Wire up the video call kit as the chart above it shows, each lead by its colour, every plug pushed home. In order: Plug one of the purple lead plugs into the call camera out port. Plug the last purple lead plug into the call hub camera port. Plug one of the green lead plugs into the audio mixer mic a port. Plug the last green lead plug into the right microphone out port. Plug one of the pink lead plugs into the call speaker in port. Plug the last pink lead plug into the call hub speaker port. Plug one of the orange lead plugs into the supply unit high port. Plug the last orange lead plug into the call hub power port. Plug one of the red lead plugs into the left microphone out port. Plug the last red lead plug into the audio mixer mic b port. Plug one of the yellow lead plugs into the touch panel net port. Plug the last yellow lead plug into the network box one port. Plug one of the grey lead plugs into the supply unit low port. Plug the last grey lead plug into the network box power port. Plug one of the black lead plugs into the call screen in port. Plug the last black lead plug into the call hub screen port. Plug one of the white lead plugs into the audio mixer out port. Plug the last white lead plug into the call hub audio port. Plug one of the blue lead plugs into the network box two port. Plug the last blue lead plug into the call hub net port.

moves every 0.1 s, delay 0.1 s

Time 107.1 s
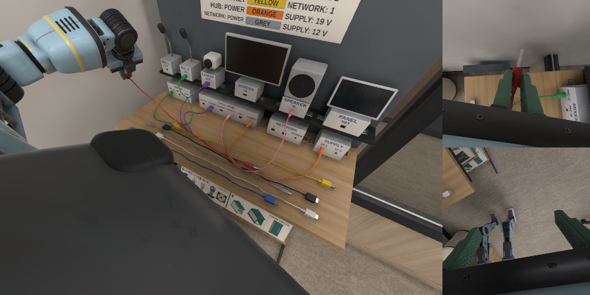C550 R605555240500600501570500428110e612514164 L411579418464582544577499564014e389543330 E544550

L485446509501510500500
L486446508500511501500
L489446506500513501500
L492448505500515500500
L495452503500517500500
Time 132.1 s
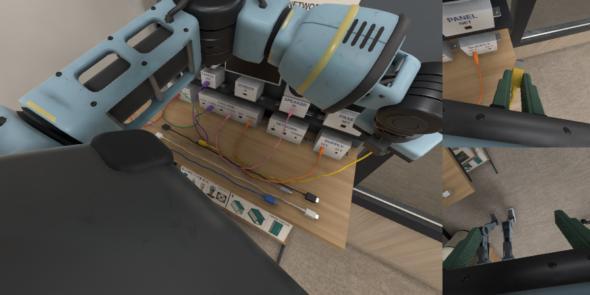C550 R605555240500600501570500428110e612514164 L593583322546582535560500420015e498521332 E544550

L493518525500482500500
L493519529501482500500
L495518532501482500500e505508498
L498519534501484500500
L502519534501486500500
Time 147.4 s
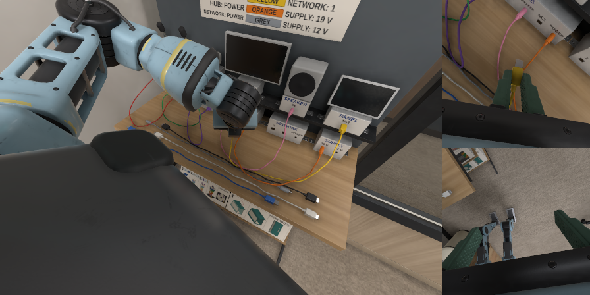C550 R605554240500600501570500428110e612514164 L514601357507583556599499488015e442530352 E544550

L517510496499518500500
L518513497500518500500
L522517499500519500500
L528520503499518500500
L535522511499513500500e525506501
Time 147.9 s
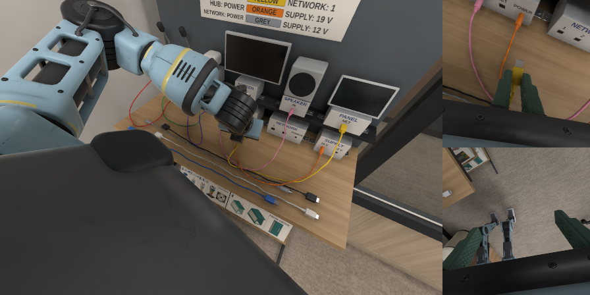C550 R605554240501600501570500428110e612514164 L527609356526583549588500452015e445534353 E544550

L541521519500507500500e536506500
L542521523e538509499
L538520522e533513498
L526515517500500499500e525509497
L515509511e514506498
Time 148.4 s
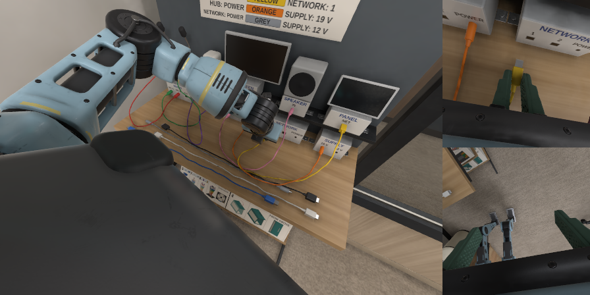C550 R605554240500600501570500428110e612514163 L545619365529584547585500447015e462539351 E544550

L507504506
L502502502
hold
hold
hold
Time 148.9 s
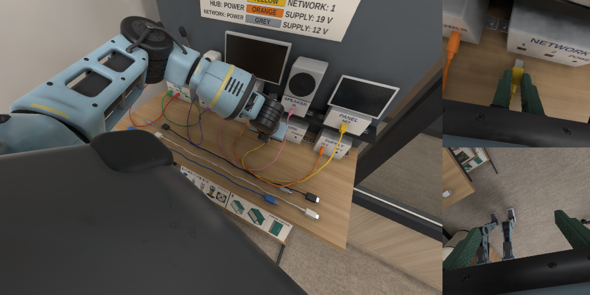C550 R605554240501600501570500428110e612514163 L548621367530583547585500447015e464540351 E544550

L501497503505500497500
L503494506509500495500
L503496506507500496500
L503498506
L504500507
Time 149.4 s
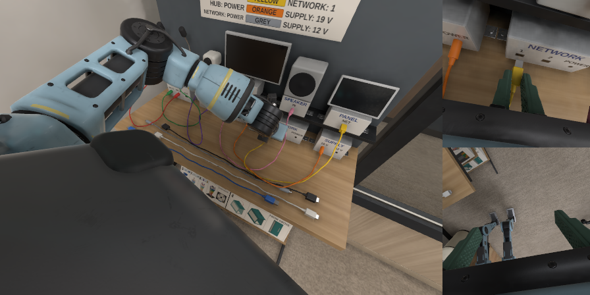C550 R605554240500600501570500428110e612514164 L549619369534577554585500447015e464541351 E544550

L505500507
L503500505
hold
hold
L504499506501500499500
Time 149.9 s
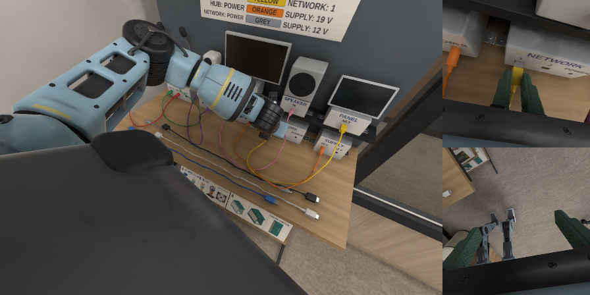C550 R605554240500600501570500428110e612514164 L550619372534578553585500447015e464541351 E544550

L506499510502500499500
L508500512502500499500e506500499
L509499514503500498500e506500499
Le504500499
hold
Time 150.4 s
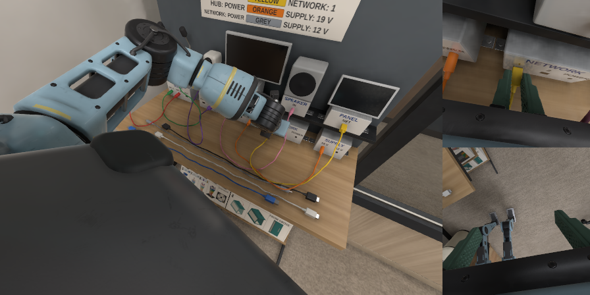C549 R605553240501600501570500428110e612514164 L552619374534577554585500447015e466541351 E544550

hold
hold
L502499504501499499500
L499499499500500500500
L498499498500500500500
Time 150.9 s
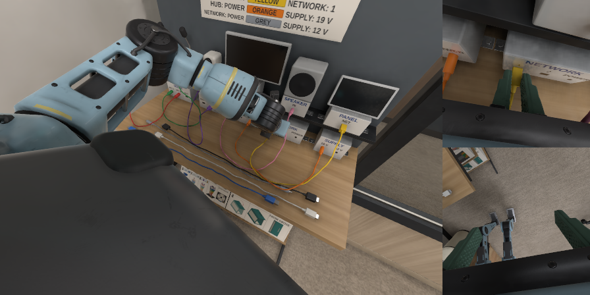C550 R605554240500600501570500428110e612514164 L552619374534577554585500447015e466541351 E544550

hold
L499499498
hold
L499499498500500500510
L499499498500500500507
